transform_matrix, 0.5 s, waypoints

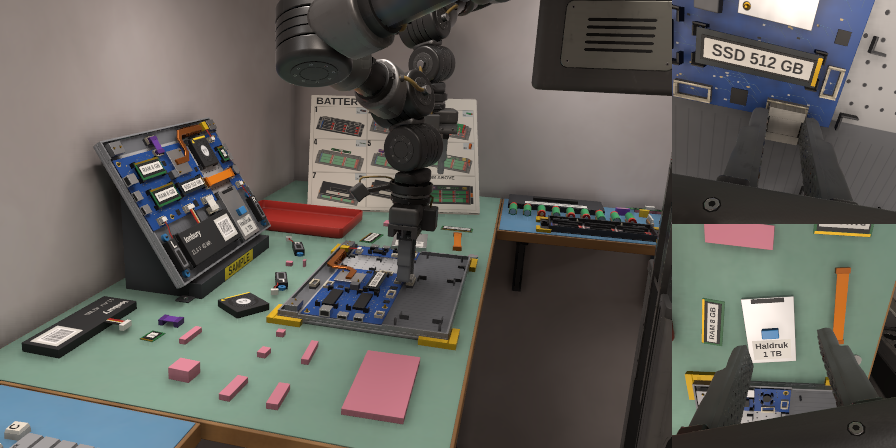R 349 -350 973, 0 0 -100, -94 -33 0, 51. L 312 -39 854, 1 0 -100, 4 -100 0, 25. Base. Camera 95 987 1222, 30 -91 -27, -95 -32 3
right matrix: 0.329 -0.944 -0.004 0.349 -0.944 -0.329 0.000 -0.350 -0.001 0.003 -1.000 0.973; gripper: 0.051
left matrix: 0.999 0.045 0.006 0.312 0.045 -0.999 -0.001 -0.039 0.006 0.001 -1.000 0.854; gripper: 0.025
base: 0.000 0.000 0.000

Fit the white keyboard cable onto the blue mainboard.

right matrix: 0.329 -0.944 -0.004 0.349 -0.944 -0.329 0.000 -0.350 -0.002 0.004 -1.000 0.973
left matrix: 0.999 0.045 0.007 0.312 0.045 -0.999 0.002 -0.038 0.007 -0.002 -1.000 0.849; gripper: 0.035
